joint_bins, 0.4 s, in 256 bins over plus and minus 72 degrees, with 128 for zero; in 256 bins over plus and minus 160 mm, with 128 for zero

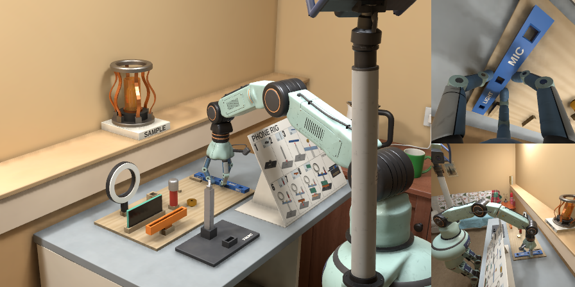R joints 19 62 50 2 63 -110, 632 -218 885, -1 1 -100, 0 100 1, 34, tips 0 -27 146, 19 14 145, -19 14 145. Torso joints 307. Base. Camera -494 1313 1719, 56 -75 -34, -80 -60 1

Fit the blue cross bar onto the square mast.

128 126 129 128 129 128 34 128 128 128 129 127 128 127 127 128 128 128 128 128
